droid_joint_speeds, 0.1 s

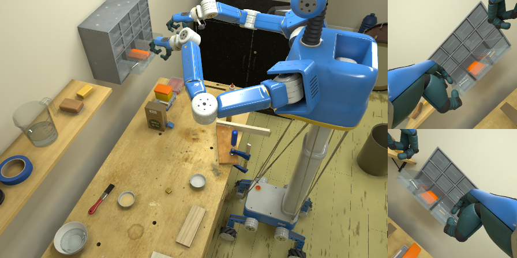R joints 61 42 -33 104 31 -81 46, 686 -101 575, 38 4 -92, 92 11 39, 4, tips 17 33 106, 18 61 108, 6 43 74. L joints 69 49 -45 104 36 -77 55, 687 101 577, 39 -1 -92, -92 10 -39, 10, tips 17 -29 107, 18 -65 108, 6 -43 74. Torso joints 912. Base. Camera 101 1183 1436, 24 -62 -75, -94 -34 -2

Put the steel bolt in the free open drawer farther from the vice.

done
